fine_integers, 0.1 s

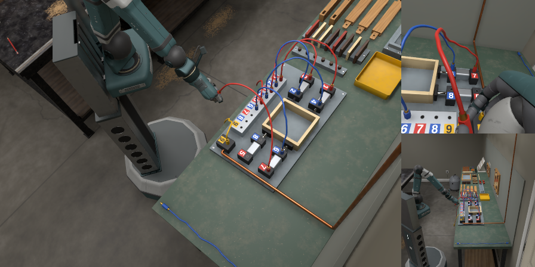R 390 -272 1049, 39 21 -90, 20 -97 -14, 3, tips 19 32 108, 18 56 110, 6 45 63. Base. Camera 327 -1014 2100, -3 50 -87, 96 -22 -16
38959,-27184,104937,-28857,-2462,-6186,295,1948,3228,10804,1832,5566,10997,628,4480,6319,0,0,0

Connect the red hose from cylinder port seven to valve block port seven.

43747,-26469,103288,-29013,-3632,-7754,0,1953,5325,9307,2470,3132,9022,625,4467,6378,-2,0,0
